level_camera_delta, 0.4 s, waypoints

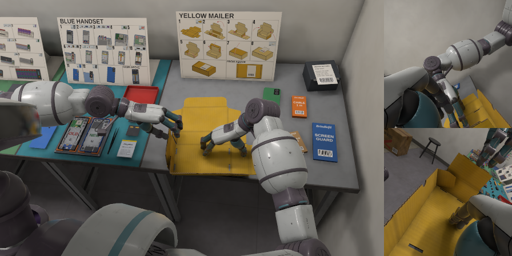R 24 965 610, -2 100 2, -99 -3 13, 119, tips 22 -11 151, 30 130 154, 6 130 155. L -158 825 608, 45 89 -3, -89 45 6, 27, tips 21 -35 153, 30 -82 155, 5 -82 154. Base. Camera 986, -8 79 60, 99 10 0

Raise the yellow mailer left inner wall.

R501511498498499498487t501503501i500500500m502492502 L501488501500500502501t500501500i500500500m500500500
